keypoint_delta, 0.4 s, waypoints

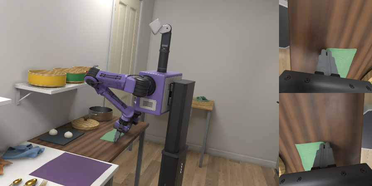R -19 636 1882, -30 95 9, 91 31 -29, 2. L -87 636 1668, -29 95 10, -91 -31 28, 2. Base. Camera 1457, 2 18 98, 99 -11 0

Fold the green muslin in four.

R499498500489497505530507492 L500498500487497504528508492
